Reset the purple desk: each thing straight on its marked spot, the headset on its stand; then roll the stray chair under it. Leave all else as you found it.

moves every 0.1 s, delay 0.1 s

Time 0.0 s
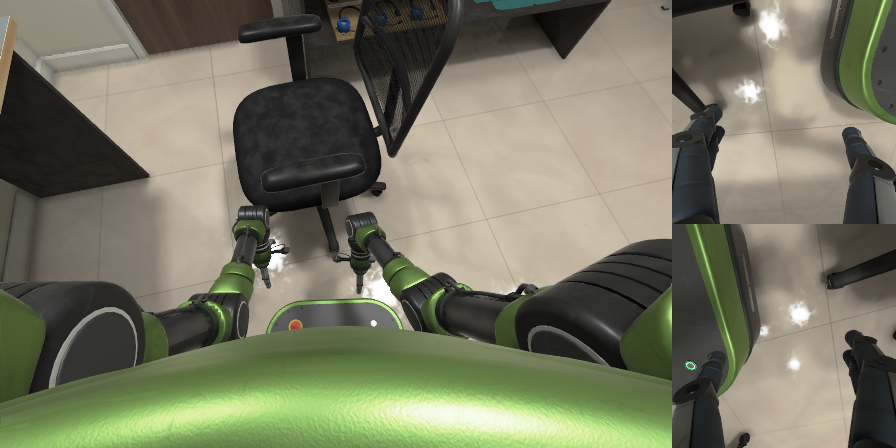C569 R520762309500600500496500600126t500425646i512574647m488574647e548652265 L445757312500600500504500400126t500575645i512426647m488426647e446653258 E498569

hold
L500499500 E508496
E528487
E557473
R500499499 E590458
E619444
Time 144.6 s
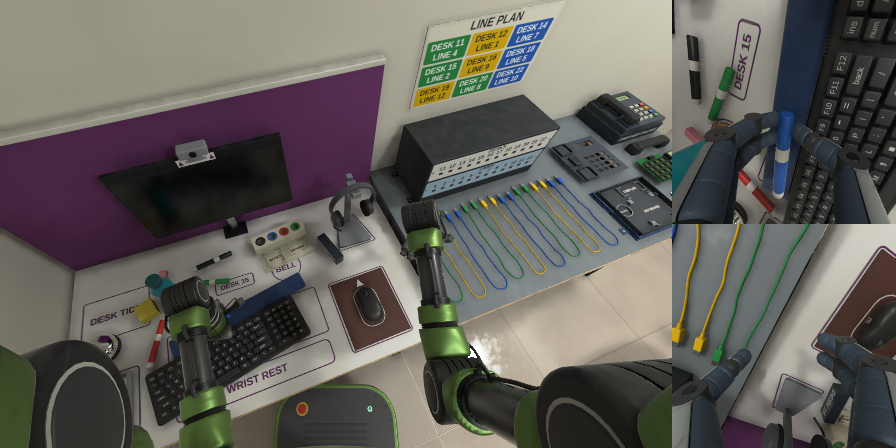C557 R560702361501600500441500419072t500455645i512544647m488544647e555656261 L424720310485593533555536425011t500515644i512487646m488487646e453656224 E500557

L554502491494497494500
L554502488493498495500
L553502486492498495500
L552502484492499495500
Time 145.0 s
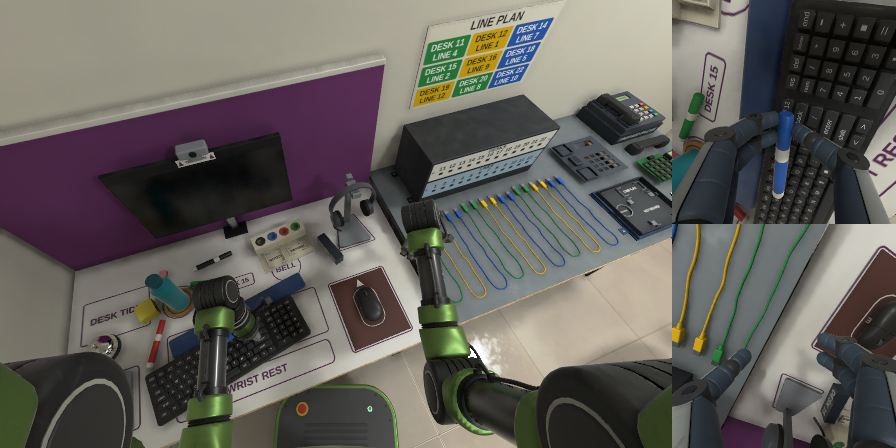C557 R560702361501600500441500419072t500455645i512544647m488544647e555656261 L443721307489596526560527425011t500515644i512487646m488487646e449655221 E500557

L551502482492499496500
L551503479492499497500
L550504478492499497500
L549507476494499498500
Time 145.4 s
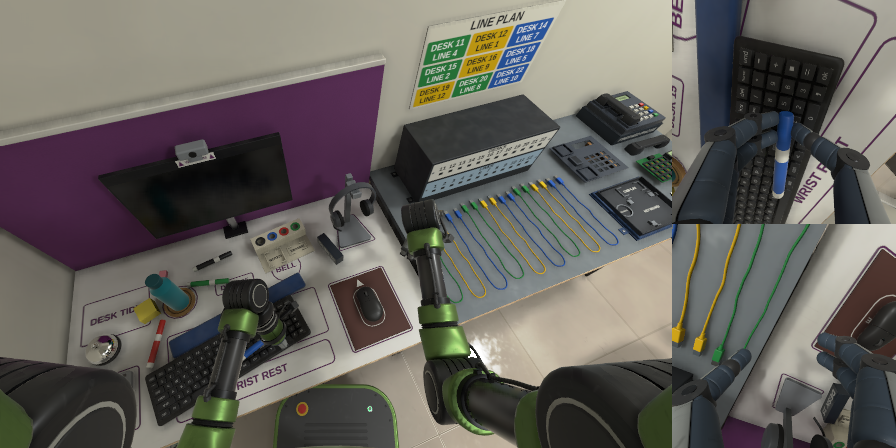C557 R560702361501600500441500419072t500455645i512544647m488544647e555656261 L461722301492598516562517424011t500515644i512487646m488487646e443655220 E500557

L546510476496500498500
L538516478497500499500
L528520483497500500500
L516522490
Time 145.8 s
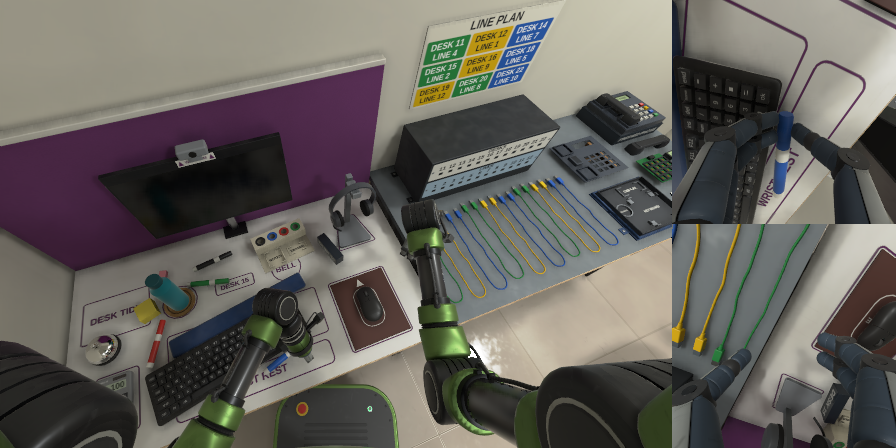C557 R560702361501600500441500419072t500455645i512544647m488544647e555656261 L477725293493599510563512423011t500515644i512487646m488487646e438655222 E500557

L508519496
L502513499
hold
hold
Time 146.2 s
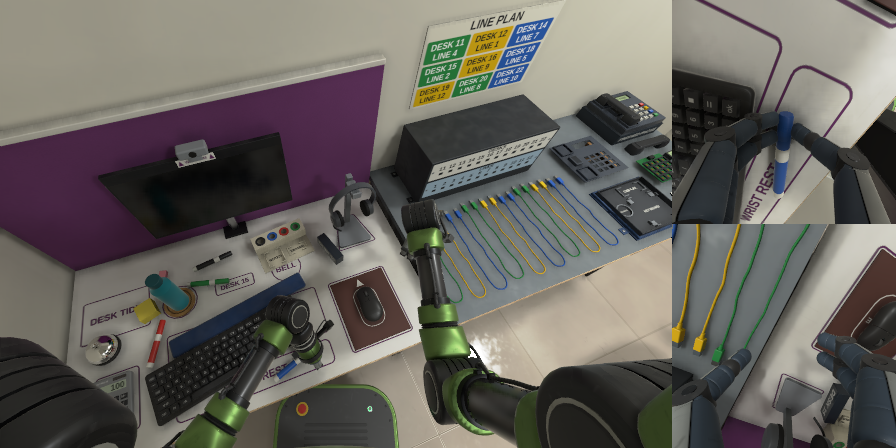C557 R560702361501600500441500419072t500455645i512544647m488544647e555656261 L481732291493599508563511423011t500515644i512487646m488487646e437656224 E500557

hold
L500500499t500494498i500506498m500506498
L501498499t500501500i500501500m500501500
Lt500502500i500499500m500499500
L501496499t500502500i500497500m500497500
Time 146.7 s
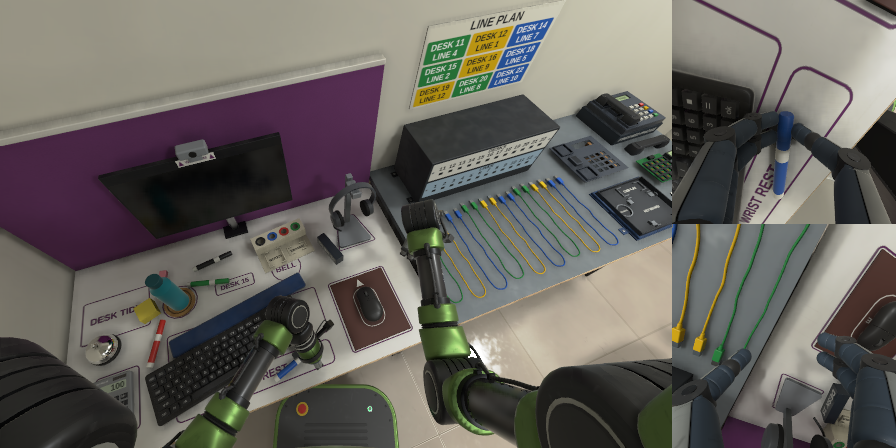C557 R560702361501600500441500419072t500455645i512544647m488544647e555656261 L482732291493599508563510423013t500517644i512486647m488486647e437656224 E500557

L501488498t500503500i500496500m500496500
L501478498502503500500
L499470505509515498500i500495500m500495500
L496468513517530496500t500501501
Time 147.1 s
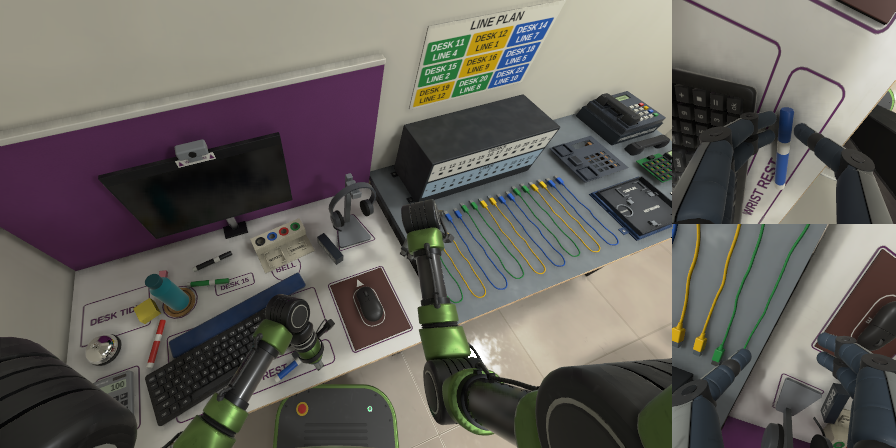C557 R560702361501600500441500419072t500455645i512544647m488544647e555656261 L482727290493599509561511422020t500520644i512483647m488483647e437655223 E500557

L491474526523542496500t500501501
L489483535525548498500t500501501
L488493543524551501500t500501500
L488499547523553504500t500501500
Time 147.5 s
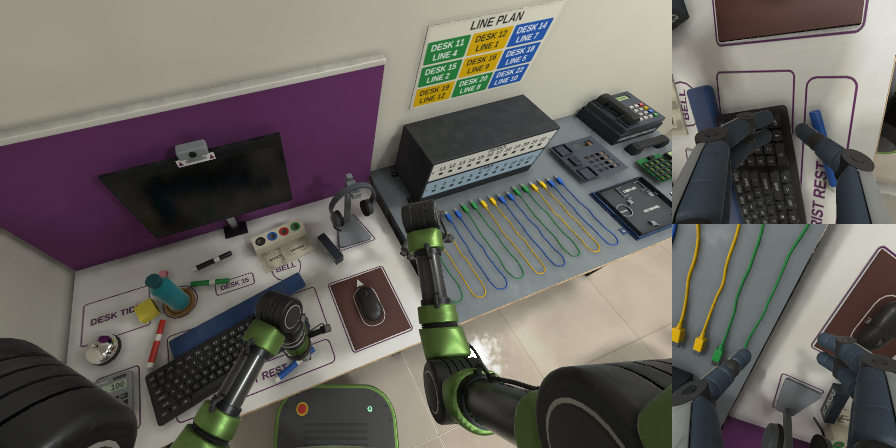C557 R560702361501600500441500419072t500455645i512544647m488544647e555656261 L479719303511592537512536407025t500521645i512479647m488479647e436655219 E500557

L488502550521553507500
L489503551520554510500
L490504551518553513500
L490504551516554516500
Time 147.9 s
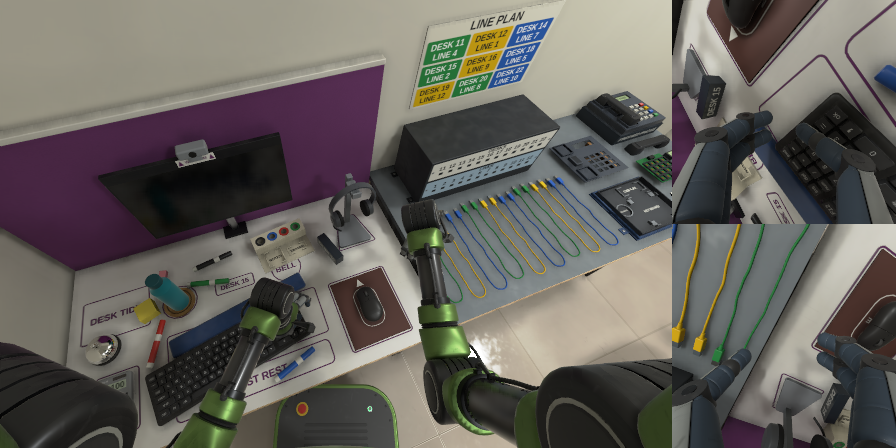C557 R560702361501600500441500419072t500455645i512544647m488544647e555656261 L475719320530584545454554430026t500522645i512479647m488479647e441656225 E500557

L489503552514553518500
L488501553513553520500
L487499555511552523500
L486496556510551525500
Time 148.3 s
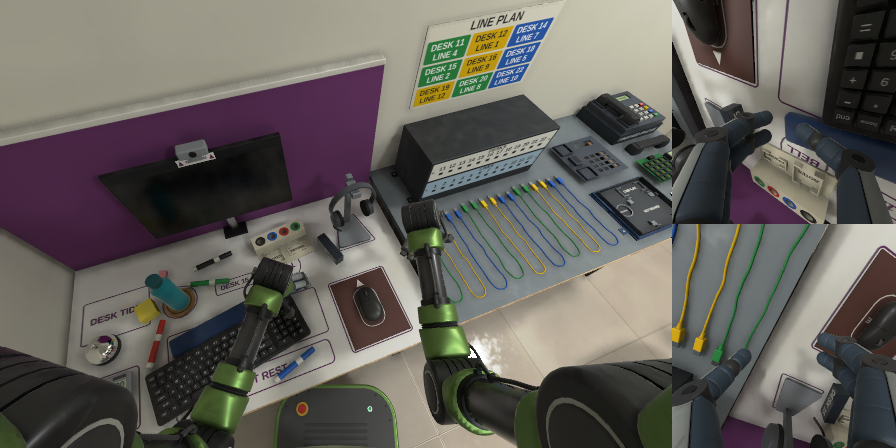C557 R560702361501600500441500419072t500455645i512544647m488544647e555656261 L472720336538585537416549475026t500522645i512479647m488479647e444658234 E500557

L484491558508550527500
L481487558507550529500
L478483560505549531500
L476482559504548532500
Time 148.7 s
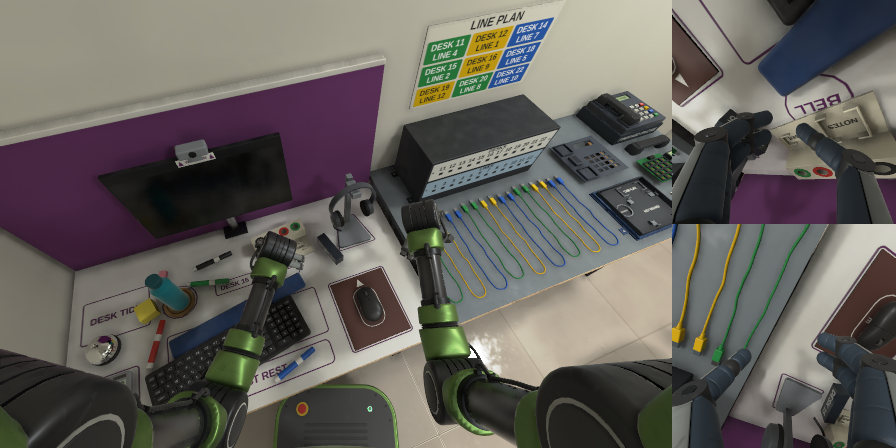C557 R560702360501600500441500419072t500455645i512544647m488544647e555656260 L466718355528593524408519534026t500522645i512479647m488479647e448658249 E500557

L476483556502545532500
L477487550501540531500
L482496538501533527500
L487505526501525521500
